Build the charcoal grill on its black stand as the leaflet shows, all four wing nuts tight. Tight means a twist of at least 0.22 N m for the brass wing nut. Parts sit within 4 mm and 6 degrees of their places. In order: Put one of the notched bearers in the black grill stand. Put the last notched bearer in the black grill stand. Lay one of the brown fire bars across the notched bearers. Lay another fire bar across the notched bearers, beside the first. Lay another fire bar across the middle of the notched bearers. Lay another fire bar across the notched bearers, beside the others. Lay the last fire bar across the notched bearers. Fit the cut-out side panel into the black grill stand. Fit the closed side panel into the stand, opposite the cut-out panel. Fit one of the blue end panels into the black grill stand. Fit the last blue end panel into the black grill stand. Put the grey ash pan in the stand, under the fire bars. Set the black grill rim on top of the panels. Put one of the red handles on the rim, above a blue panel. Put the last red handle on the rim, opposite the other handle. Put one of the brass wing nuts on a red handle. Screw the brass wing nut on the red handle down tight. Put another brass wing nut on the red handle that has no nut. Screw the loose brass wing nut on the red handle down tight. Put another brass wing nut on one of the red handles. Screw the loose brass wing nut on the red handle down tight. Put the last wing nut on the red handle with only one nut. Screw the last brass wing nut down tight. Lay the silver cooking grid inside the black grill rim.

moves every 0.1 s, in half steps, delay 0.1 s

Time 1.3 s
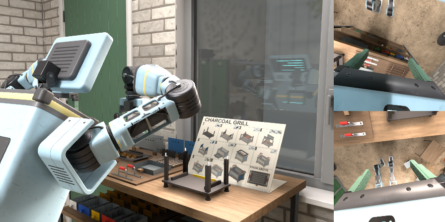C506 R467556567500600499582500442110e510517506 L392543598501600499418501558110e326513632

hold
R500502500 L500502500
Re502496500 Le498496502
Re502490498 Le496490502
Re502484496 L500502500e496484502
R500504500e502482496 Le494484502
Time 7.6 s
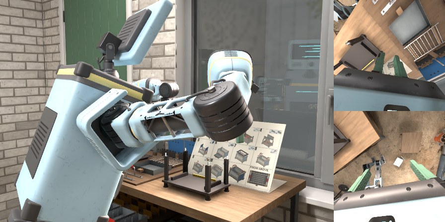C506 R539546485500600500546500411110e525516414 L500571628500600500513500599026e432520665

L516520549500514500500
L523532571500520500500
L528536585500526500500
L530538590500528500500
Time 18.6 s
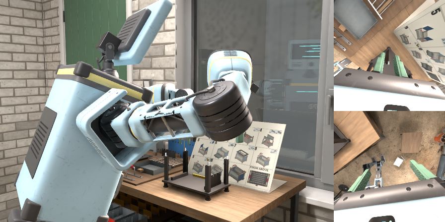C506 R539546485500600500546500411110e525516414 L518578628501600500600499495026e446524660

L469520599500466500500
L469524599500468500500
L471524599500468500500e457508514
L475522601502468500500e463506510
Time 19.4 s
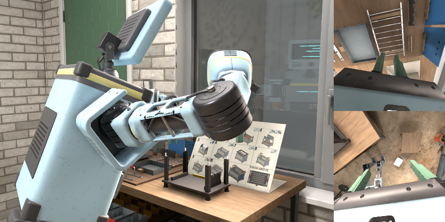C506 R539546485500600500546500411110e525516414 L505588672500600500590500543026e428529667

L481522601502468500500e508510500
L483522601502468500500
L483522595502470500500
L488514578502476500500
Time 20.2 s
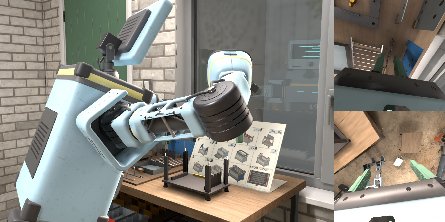C506 R540546485500600500546499411110e525516414 L498596706500600499568501574026e434534665

hold
hold
L512514493
L523528487
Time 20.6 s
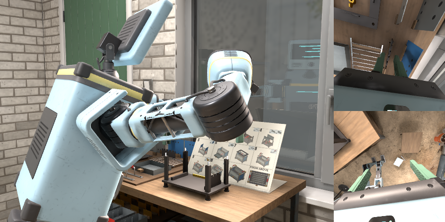C506 R539546485500600500546500411110e525516414 L498596706500600500567500574026e433534666

L519540489
L508544496500500498500
L502542500
L500534500
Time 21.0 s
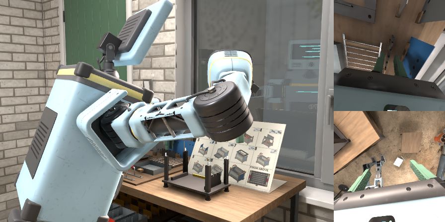C506 R540546485500600500546500411110e525516414 L502604704500600500568500574026e437538664

L500518500
hold
L500500500
hold
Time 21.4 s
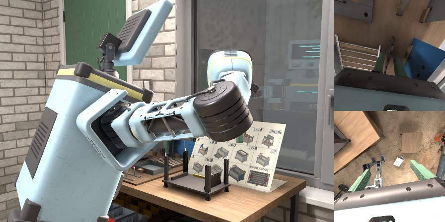C506 R539546485500600500546500411110e525516414 L502609704501600500568500574026e437540664

L500500500500500500474
hold
hold
hold
hold
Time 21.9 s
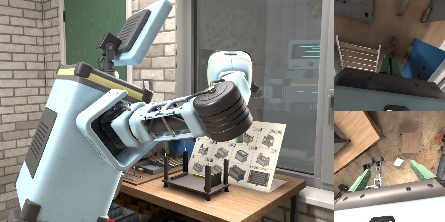C506 R539546485500600500546500411110e525516414 L502609704500600500568500574004e437540664

hold
L502496502
L502472500e498480502
L502444494502502500500
L504432466500514500500
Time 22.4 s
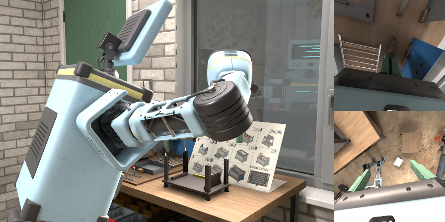C506 R540546485500600500546499411110e525516414 L502605704500600500568500573004e437538664

L503438434500526500500
L506446412500536500500
L507456400498544502500
L509464394498546502500e482478503
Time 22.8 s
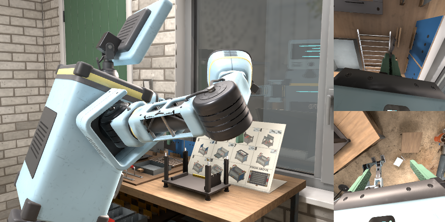C506 R539546485500600500546500411110e525516414 L503592690500600501582499557004e430532666

L509464394498546500500
L509464392498546500500
L509464392498546502500
L511464392498546502500
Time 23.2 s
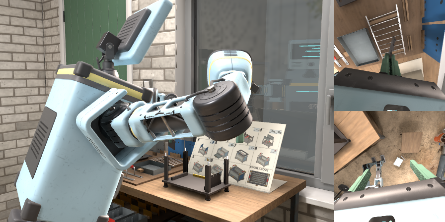C506 R539546485500600500546500411110e525516414 L505584667500600500596499526004e427528667

L509466394498544502500e524480493
L509464394500544500500e528480491
L509464394500546500500e537480488
L509464394500546500500e539480486
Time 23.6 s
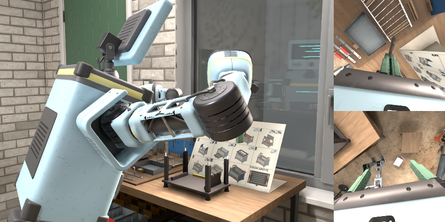C506 R539546485500600500546499411110e525516414 L507577644500600501600500493004e432525666

L509468394498546500500e545480482
L509472394498546502500e551482478
L509478394500546502500e559486473
L511484392500546500500e562486469
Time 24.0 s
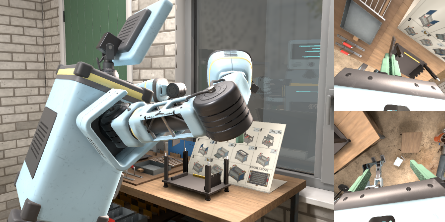C506 R539546485500600500546499411110e525516414 L509570621500600500591500459004e441521662

L511496396500544500500e562490465
L508526420500534500500e549508472
L504556450498522500500e533526484
L501572476498510500500e516536495
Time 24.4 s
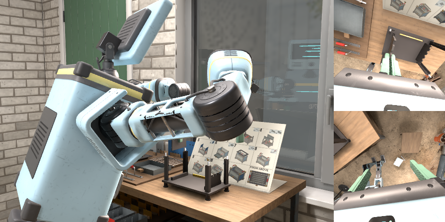C506 R540546485500600500546500411110e525516414 L511573602500600501576501435004e454519655

L500570494e506534500
L500566500e502532502
L498566502e502534502
L498558500500500500500e502528500
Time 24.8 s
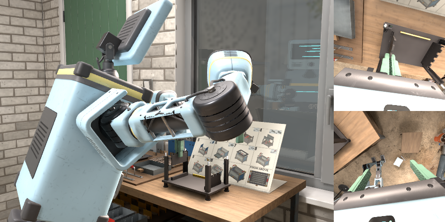C506 R539546485500600500546499411110e525516414 L511588600500600500574500433004e457527655

L500548500
L500526500
hold
L500498500
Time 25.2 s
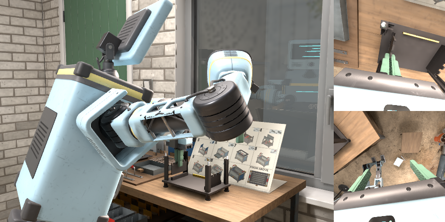C506 R540546485500600500546500411110e525516414 L511597600500600500574500433004e457532654

hold
hold
L504500504498500500500
L508500508
L506502506
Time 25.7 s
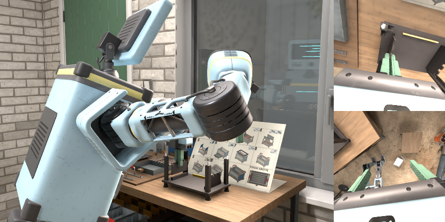C506 R539546485500600500546500411110e525516414 L512597600500600499574499433004e457532655

L502506502
L500508500
L500510500
L500514498
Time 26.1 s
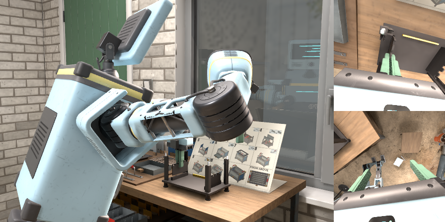C506 R539546485500600500546500411110e525516414 L512598601500600499574499433004e457533655

L500520498
L500520500
L500516500
L500510500
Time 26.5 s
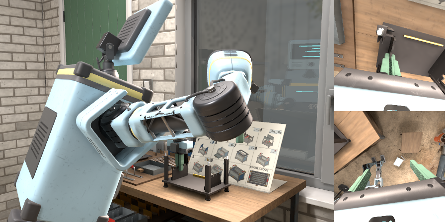C506 R539546485500600500546500411110e525516414 L512602601500600499574499433004e457535654

hold
hold
hold
L500504500498500502518
hold
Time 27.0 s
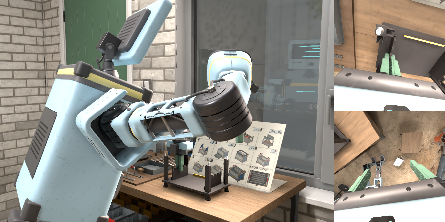C506 R539546485500600500546500411110e525516414 L512603601500600499574499433004e457536654

hold
hold
L500484500
L500460500
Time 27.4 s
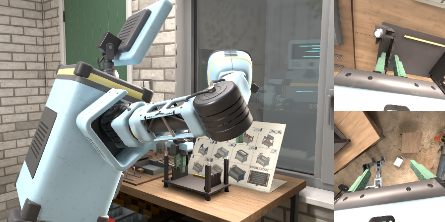C506 R539546485500600500546500411110e525516414 L512603601499600499574499433022e457536654

L500436500
L500422500e496456502
L498414504e494450502
L494412508500498500500
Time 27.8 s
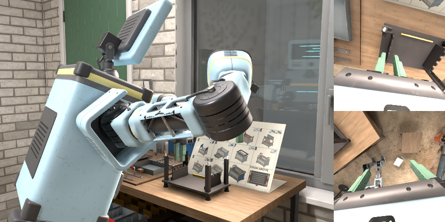C506 R539546485500600500546500411110e525516414 L512589601500600499574499433022e456530655

L475432523500488500500
L447462549500476500500
L429490567500470500500
L422506572500468500500e400504543
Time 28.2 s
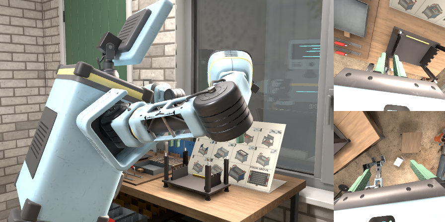C506 R540546485500600500546500411110e525516414 L504577608500600499582499442022e448523659

L422514572500468502500e396510537
L424516570500466502500e394514529
L424520570500466500500e391516521
L424522570500468500500e389514513
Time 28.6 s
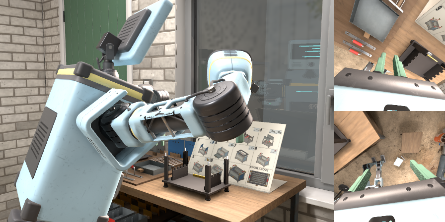C506 R540546485500600500546500411110e525516414 L488579624501600499593499464022e426525667

L424522570500468502500
L424520570500468502500
L424522570500468502500
L424520570502468500500
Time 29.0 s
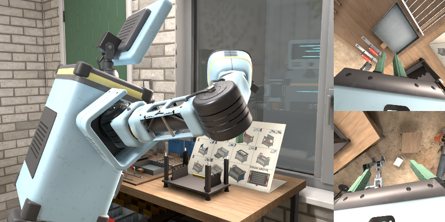C506 R539546485500600500546500411110e525516414 L471584640500600499599500488022e401529668

L424520570502468500500
L424520570500468500500
L426520570500466500500
L426522572500466500500
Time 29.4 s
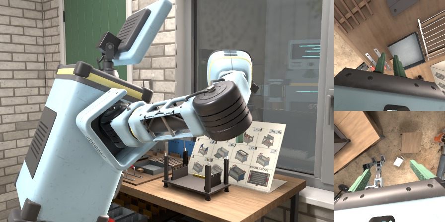C506 R539546485500600500546500411110e525516414 L455589655501600499599499513022e379532663

L424522572500468502500e432510465
L424520570500468502500e440512465
L426520570502468500500e450510465
L426520572502468500500e456506468
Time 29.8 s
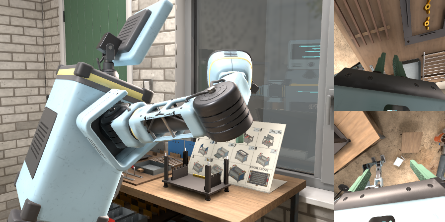C506 R539546485500600500546500411110e525517414 L438593671500600499593500537022e364534655

L424524572500468502500e463504472
L424522570500466500500e469502474
L424520570502466500500e473502477
L426520570502468500500e481504483
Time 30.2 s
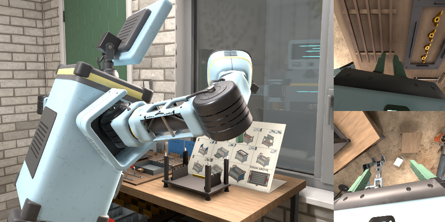C506 R539546485500600500546500411110e525516414 L421598687500600499581500558022e356535648

L437518563500472502500
L452514548500480502500
L471510529502488500500
L487502511502494500500
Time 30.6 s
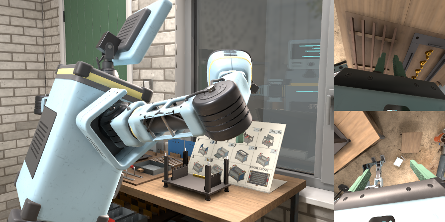C506 R539546485500600500546499411110e525516414 L409601699500600499569500572022e353535646

L496500502
hold
hold
L512512493
L523524485
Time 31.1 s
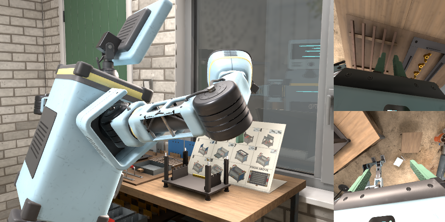C506 R539546485500600500546500411110e525516414 L408601699500600500568500573022e353535646

L525536485500498500500
L521542487
L512540491
L504532496
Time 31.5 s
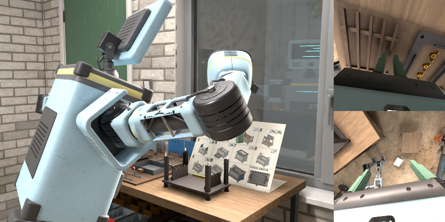C506 R539546485500600500546500411110e525516414 L413608696500600500567500574022e355535648

L500518500
hold
hold
hold
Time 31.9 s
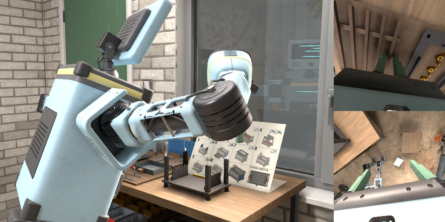C506 R539546485500600500546500411110e525516414 L413613696500600500567500574022e356535649

L500498500500500500478
Le500508500
hold
hold
hold
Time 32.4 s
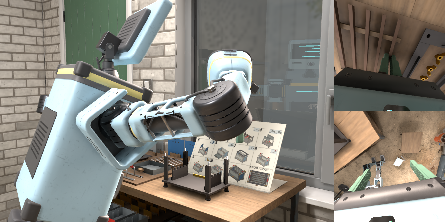C506 R539546485500600500546500411110e525516414 L413613696500600500567500574006e356536649

hold
L502486498
L508462494
L525448479
L550450458
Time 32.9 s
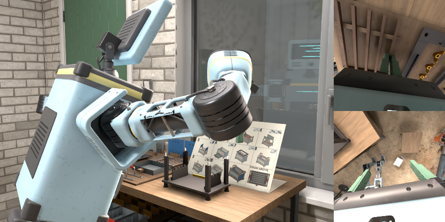C506 R539546485500600500546499411110e525516414 L414609695500600500567500574006e355536648

L571458441
L579466436e527502521
L579468434e533504526
L577468436e539500528
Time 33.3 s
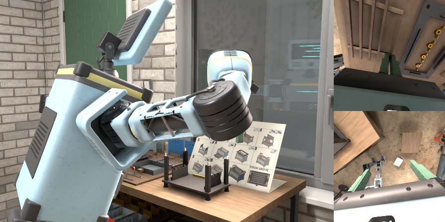C506 R539546485500600500546499411110e525516414 L428600684500600500567500574006e359535651

L577468436e546494532
L577470434
L579468434
L579470434
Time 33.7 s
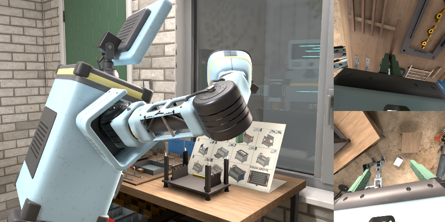C506 R539546485500600500546499411110e525516414 L445593670500600500567500574006e368534657

L579470434
L577468436
L577468436
L579468434500500500500
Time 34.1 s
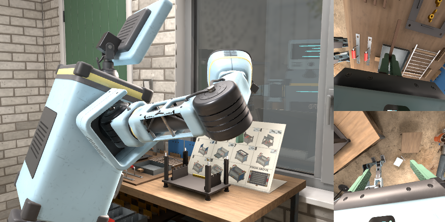C506 R539546485500600500546499411110e525516414 L462586656500600500567500574006e385532665

L579470436
L579472436e602474509
L579476434
L581480434
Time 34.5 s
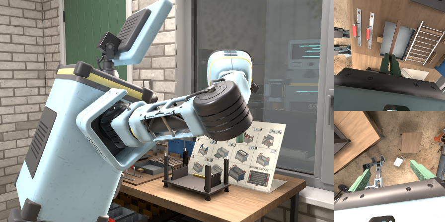C506 R539546485500600500546499411110e525516414 L479580641500600500567500574006e407528669

L581486432
L581492432
L581494434502500498500e604486471
L581496434e598480465
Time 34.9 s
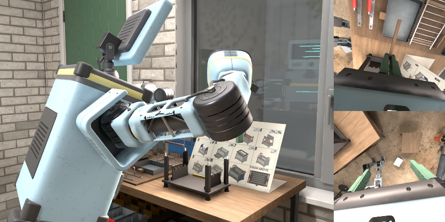C506 R539546485500600500546499411110e525516414 L497577626500600499567501574006e430524666

L583496432
L583496432
L581496432
L583496432
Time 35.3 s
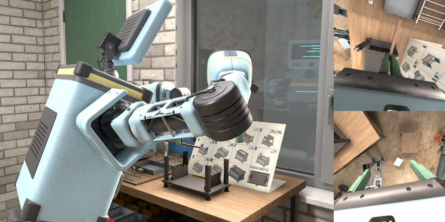C506 R539546485500600500546499411110e525516414 L515576612500600500567500574006e452521657

L573512440e571500443
L556540453
L535560472
L514568491
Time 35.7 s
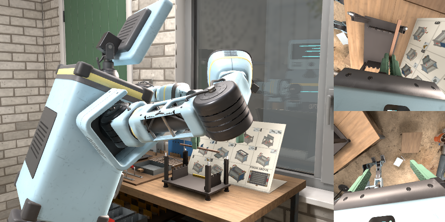C506 R540546485500600500546499411110e525516414 L530579598499600500567501574006e468522645

L502564502500500498500
L498554502
L498536500
L500516500
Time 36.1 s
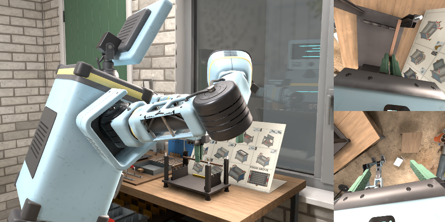C506 R539546485500600500546499411110e525516414 L532593597500600500567500574006e470530643

hold
hold
hold
L500508500498500500500
L500514498
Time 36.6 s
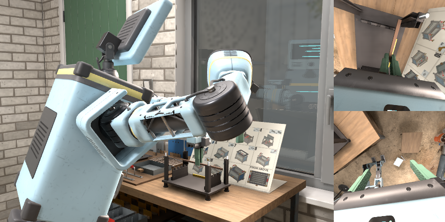C506 R539546485500600500546500411110e525516414 L532595597500600500567500574006e470531643

L500514498
L500512498e500500500
L500516500e500502500
L500518500e500506500
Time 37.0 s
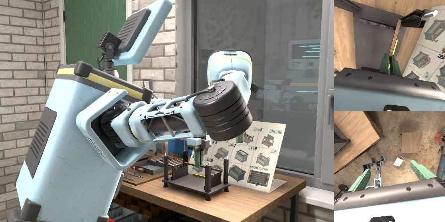C506 R539546485500600500546500411110e525516414 L532598597500600499567500574006e470532643

L500514500
hold
hold
L500504500500500500510
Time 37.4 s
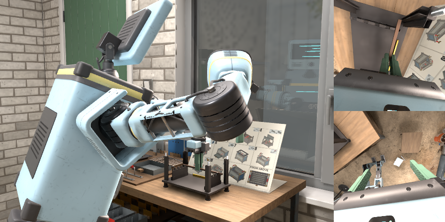C506 R539546485500600500546500411110e525516414 L532600597501600499567500574006e470533643

L500504500500500500508
hold
hold
L500484500
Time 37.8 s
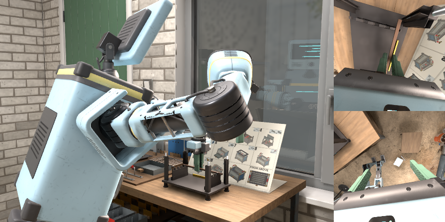C506 R539546485500600500546500411110e525516414 L532601597500600499567500574014e470534643

L500458500
L500434500
L500418500
L490416507e488456509
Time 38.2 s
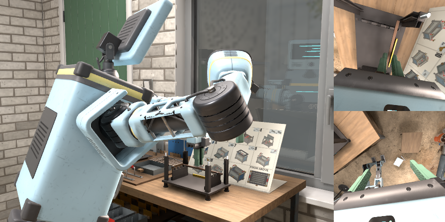C506 R539546485500600500546500411110e525516414 L532593597501600499567500574014e470530644

L475422519e473456521
L452446538e454472538
L429474553e431486555
L415498564e417502562
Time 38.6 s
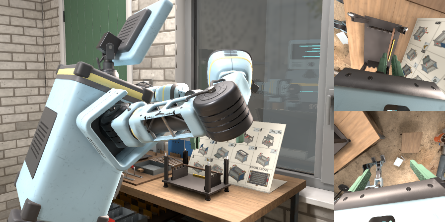C506 R540546485500600500546500411110e525516414 L527577601501600499567500574014e464522648

L413502566e407502559
L413506566
L413510566
L413514566
